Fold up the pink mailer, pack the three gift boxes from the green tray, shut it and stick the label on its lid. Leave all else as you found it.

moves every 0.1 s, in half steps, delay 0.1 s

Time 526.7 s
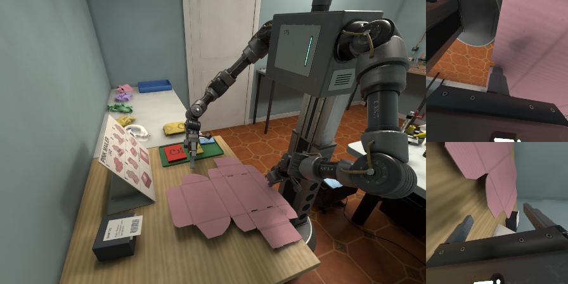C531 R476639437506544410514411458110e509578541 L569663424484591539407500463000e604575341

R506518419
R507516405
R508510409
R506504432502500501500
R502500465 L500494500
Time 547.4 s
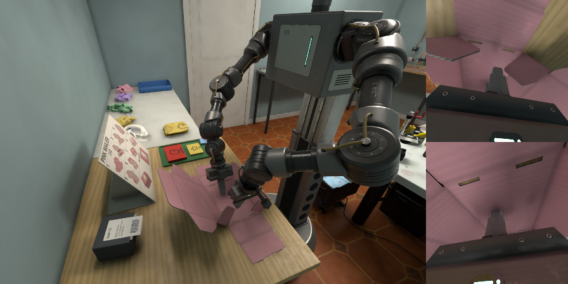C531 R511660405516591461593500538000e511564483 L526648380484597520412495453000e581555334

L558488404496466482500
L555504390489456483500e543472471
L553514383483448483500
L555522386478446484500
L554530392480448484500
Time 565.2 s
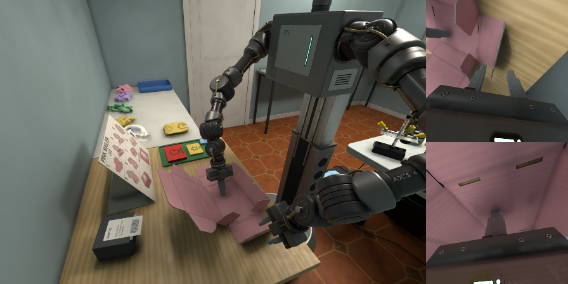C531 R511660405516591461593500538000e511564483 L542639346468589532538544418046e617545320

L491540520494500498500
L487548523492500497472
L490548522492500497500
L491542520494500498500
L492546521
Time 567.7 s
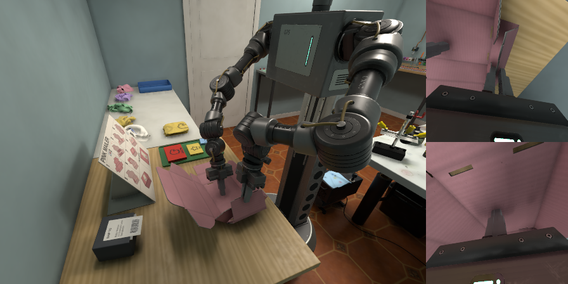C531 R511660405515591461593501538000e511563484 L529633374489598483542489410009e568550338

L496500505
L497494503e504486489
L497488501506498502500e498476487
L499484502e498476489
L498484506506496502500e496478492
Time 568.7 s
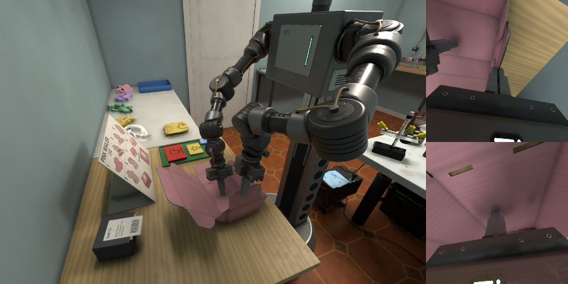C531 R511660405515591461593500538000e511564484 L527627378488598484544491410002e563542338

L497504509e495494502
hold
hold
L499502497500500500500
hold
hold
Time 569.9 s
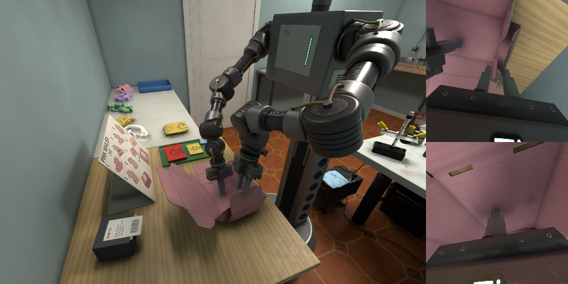C531 R511660405516591461593500538000e511564484 L526628380488598485544492410033e561540340

hold
hold
hold
R506512496
R508512490 L501492496506504500500e511482483
R513512481 L505480493515510501500e525466467
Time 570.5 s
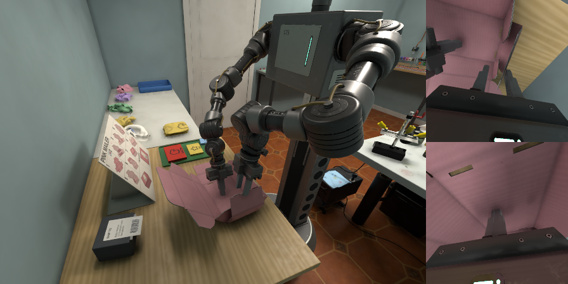C531 R511660405516591461593500538000e511564484 L526627380487598485544492410035e561540339

R516512474 L504470489516514502500e537464458
R518512475 L506470489516516502465e542474460
R513512481 L502482494514520503500e536484471
L499498502511528504500
R506512496 L496508511510542508500
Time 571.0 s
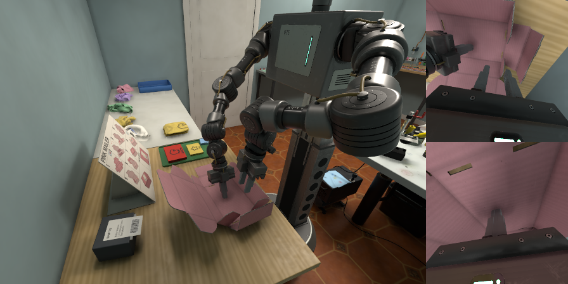C531 R513660401516591461593500538000e515563479 L528621378485599499532504405025e569533331

L496512516513556511500
L496514516512564513500
L496518518510566512500
L492524523505566510500
L490532528500568506500e481510512
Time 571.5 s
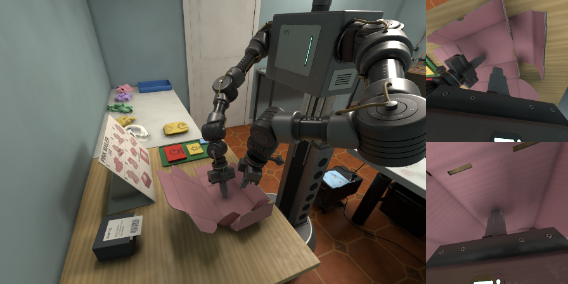C531 R513660401516591461593500538000e515563479 L527624383480596518482514403000e578536326

L486538533493568506500e461512526
R504510499 L481542536489568507500e448516536
R503502510500496500500 L480546537487566506500e444520543
R499488525500494500500 L480548537487566506500e440518548
R494476538500492500500 L484540532487556506500
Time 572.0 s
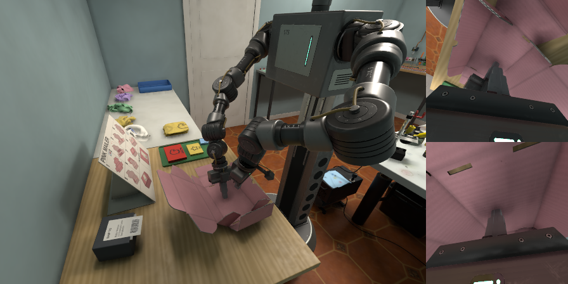C531 R514660401516591461592500539000e514563479 L524634391487597522429507430000e568540334

R491468542498492499500 L488528527490542505500
R494460538499494497500 L494520517495524502500
R499452538501496498500 L498520506
R499444555 L501526498
R500444583 L501534498
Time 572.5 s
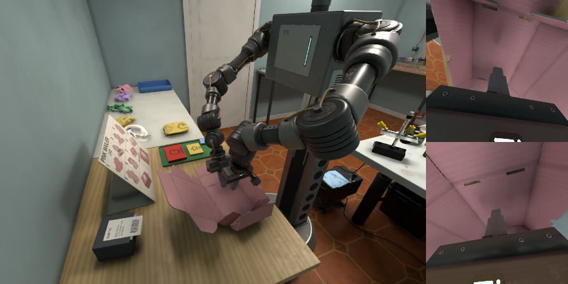C531 R512651411519590462590500544000e503560493 L521642397491598519410500457000e560543341

R498450606 L502538501
R504462618498500499500e460484620 L501538504
R518476613497500497500 L499536502
R534484600493500495500 L501534498
R551494581489500494500 L501532498
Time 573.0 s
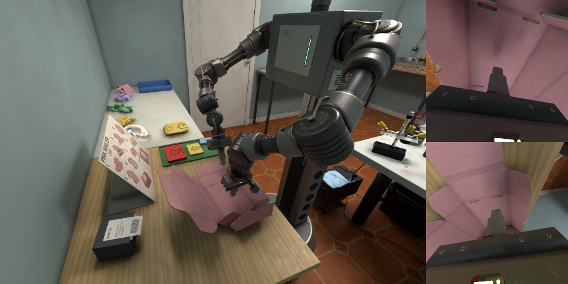C531 R513639437518590461590501544000e492556522 L521651397491598519410501456000e561549344

R566504569488500493500 L503532499
R573514556486500493500 L500526500
R569524544486500493500 L502524501
R546544521488500493500e533534538 L500520500
R518564496e527534501 L500516500
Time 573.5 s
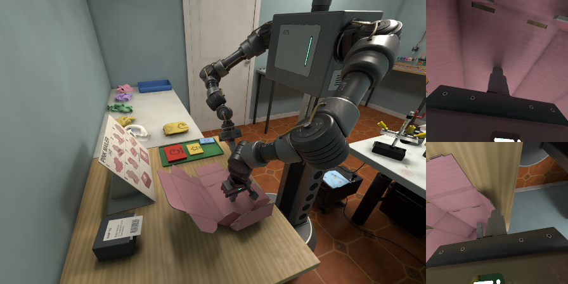C531 R529641454523584451590500543000e498564546 L521659397491598519410501456000e561554347

R502568484 L501514498
R494556481 L500514500
R491534488
R496514494498500499500
hold
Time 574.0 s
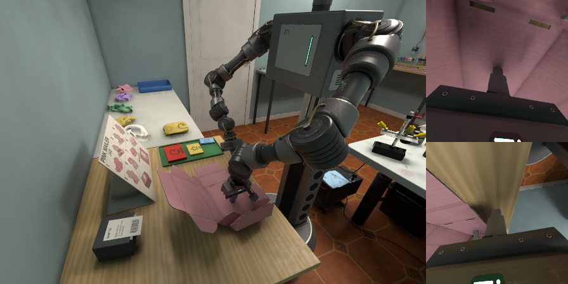C531 R531655452525582449590500544000e503571544 L521660397491598519410500456000e561555348

hold
hold
R496500499
R491498497
R477494492
R459488483
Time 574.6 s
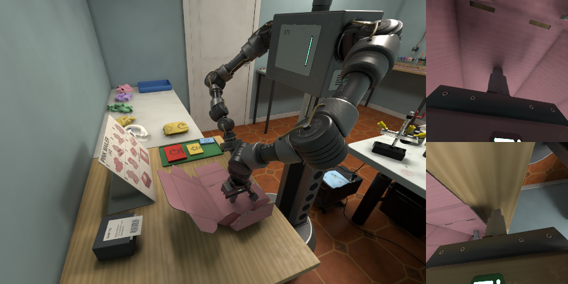C531 R531655452525582448590501544000e503571544 L521660397491598519410500456000e561555348

R443482471 L499514497
R437480456503500499500
R448480443507500498500
R465482432513500498500
R489486426527498497500
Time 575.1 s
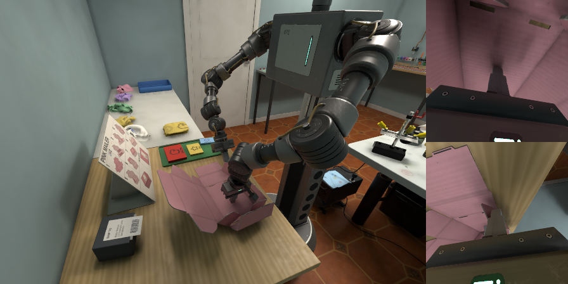C531 R518650444525583450590499544000e498567535 L521660397491598519410500456000e561555348

R511494429537498497500e494466349
R532504435544496497500
R545516446541496498500
R549526458532496499500
R542530473520498499500
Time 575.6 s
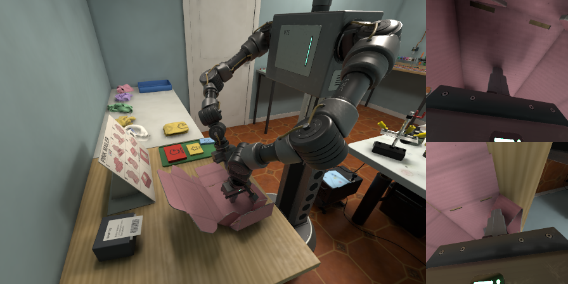C531 R522650427529593477589483543000e500560498 L521660397491598519410501456000e561555348

R531526486509498499500
R519518494
hold
R501506498
hold
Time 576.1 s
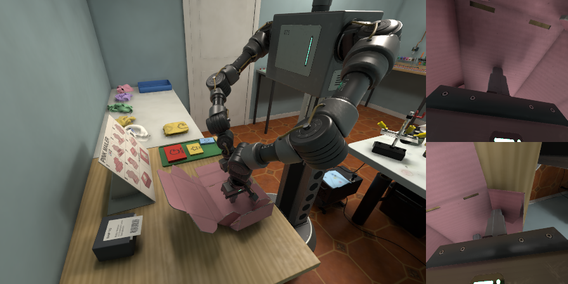C531 R530655423529595486588479543000e507561487 L521660397491598519410501456000e561555348

R489500496497500503500
R466492490493502508500
R437482486484502513500
R411474487476502519500
R398474505471502515500
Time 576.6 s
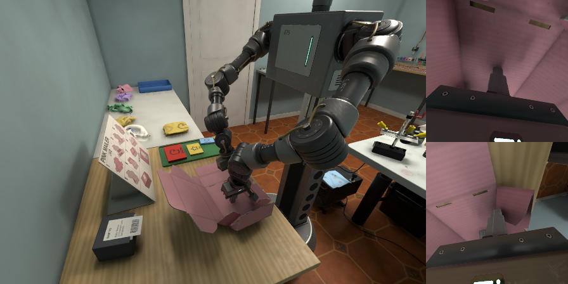C531 R523653422524595481589487543000e504560490 L521660397491598519410501456000e561555348

R402484535467502503500
R406496559470500493500
R404506571477500492500e472494594
R399508565485500495500e477486558
R397512556
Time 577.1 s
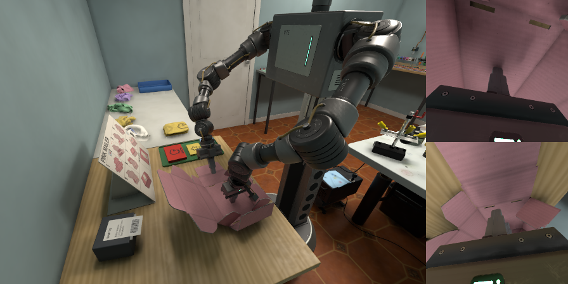C531 R498649432521588458590500544000e494558514 L521660397491598519410501456000e561555348

R398516535
R410518497
R421520465498500499500e526494388
R447518436491500507500e537506392
R472514419482500515500
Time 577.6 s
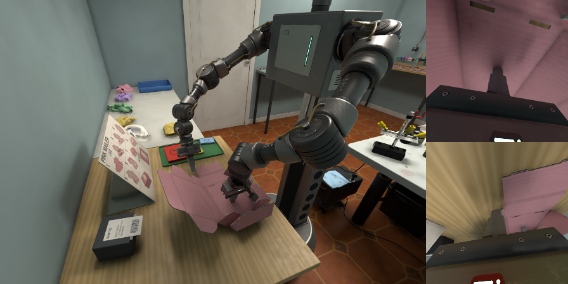C531 R474653437522586454590500544000e495556505 L521660397491598519410501456000e561555348

R511508442483500513500
R537498480486500508500
R552484508492500505500
R568478517e480512597
R571474503503500503500
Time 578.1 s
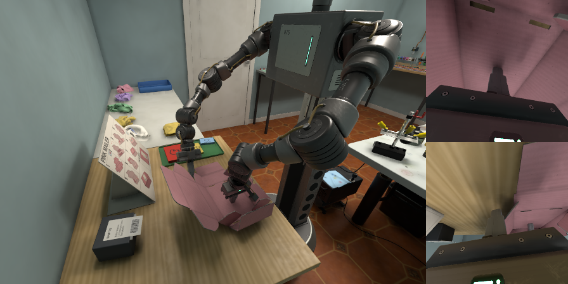C531 R477653427515581444589514543000e496559508 L521660397491598519410501456000e561555348

R569476485507502505500
R562484463515504512500
R546492449523504519500
R528504434527506525500
R515518429527508525500
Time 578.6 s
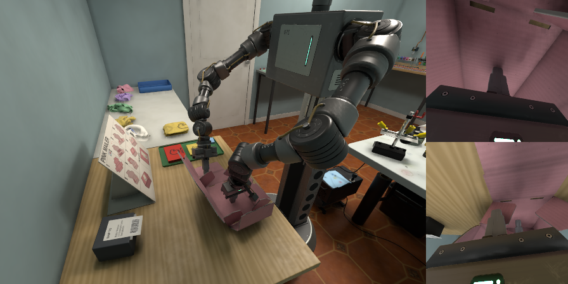C531 R493648423506587452589518543000e495559511 L521660397491598519410500456000e561555348

R507528434523506519500
R499534444515504512500
R493532461508502507500
R492524476
R494514487
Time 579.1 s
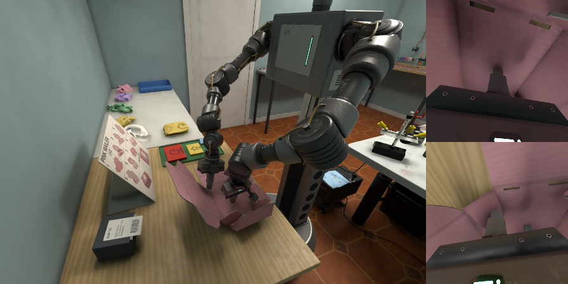C531 R495654408490594467587524542000e506559486 L521660397491598519410501456000e561555348

hold
hold
R500502500
R514494509502500494500
R533484525507500486500
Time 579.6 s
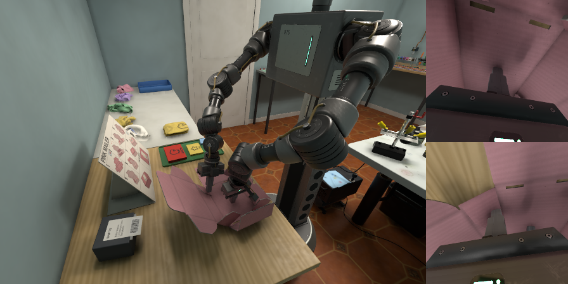C531 R495655406490594467587524542000e508560483 L521660397491598519410501456000e561555348

R554468545511502476500e467486531
R565458560514504469500
R540460578516512474500
R501472592515520482500
R465486600517532489500
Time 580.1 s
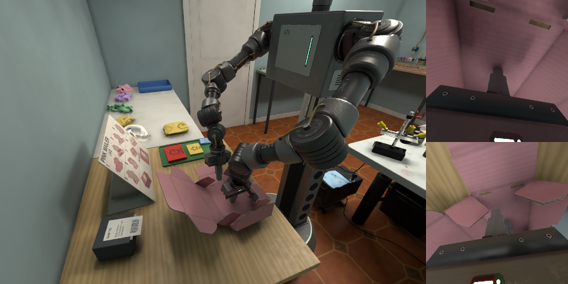C531 R507647419506597476592504540000e501557493 L521660397491598519410500456000e561555348

R448498609520542497500e469490567
R442512613525550503500e474490559
R441522615526556505500e483496551
R445528610526552505500
R449534605523546506500
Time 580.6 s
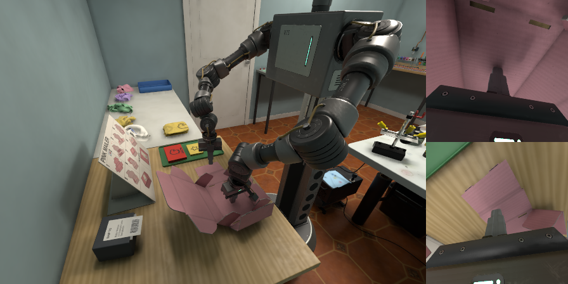C531 R496647448502600492600498502000e494556510 L521660397491598519410501456000e561555348

R461540577516530504500
R475540546
R486528520502502501500
hold
hold
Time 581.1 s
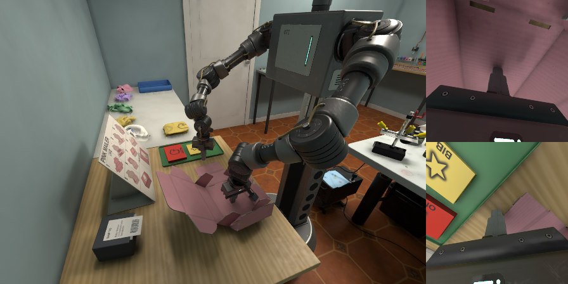C531 R487656466498600503598502479000e494559517 L521660397491598519410501456000e561555348

hold
hold
hold
R497502497
hold
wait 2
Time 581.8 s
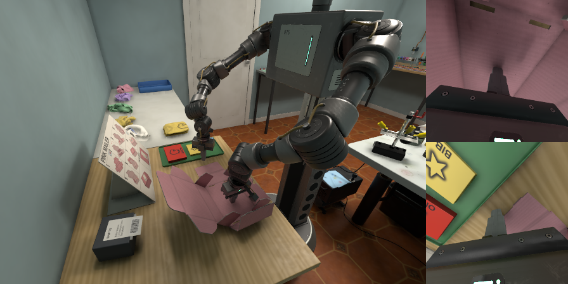C531 R487656465498600503598502479000e494559517 L521660397491598519410501456000e561555348

R499516496
R500530494
R501532492
R500522489
R504512489
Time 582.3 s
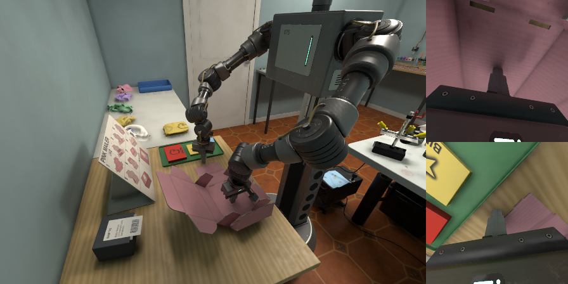C531 R487661464498600503598502479000e496562515 L521660397491598519410501456000e561555348

R504506489
R505504485
R506504483
R505504485
L498514499
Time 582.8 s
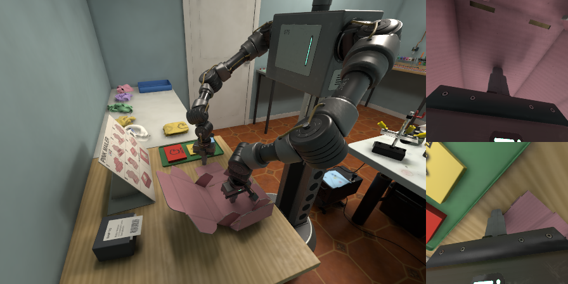C531 R488661463498600504598503479000e497562512 L521660397491598519410500456000e561555348

hold
hold
R504498489
R504490489495500496500
R505478485491498495500
R504470482486492493500
